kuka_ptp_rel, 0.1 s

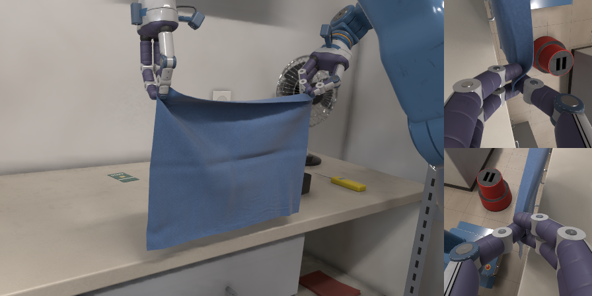R joints 155 -11 93 57 -83 -33, 502 8 312, -22 71 -67, 95 30 0, 0, tips 0 -1 142, 12 3 145, -12 9 147. L joints 158 22 81 -22 -88 -13, 500 378 310, -21 0 -98, -96 17 21, 0, tips 0 3 145, 12 -4 147, -12 -4 147. Torso joints 766. Camera -111 730 372, 76 -61 -21, -61 -79 8

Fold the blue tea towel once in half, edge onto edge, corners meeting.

; hold
